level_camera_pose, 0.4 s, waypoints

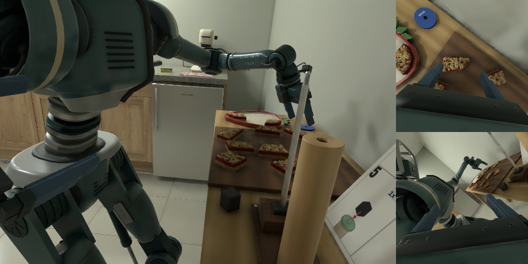R -153 93 257, 43 0 90, 72 60 -34, 110. L 346 223 797, 45 89 6, 27 -7 -96, 86. Base. Camera 314, 2 34 94, 100 -5 0
R462523314543500590572560466110 L587556449545589506527493404086 B500500500

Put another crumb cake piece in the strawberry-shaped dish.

L595560418536590525559499420086
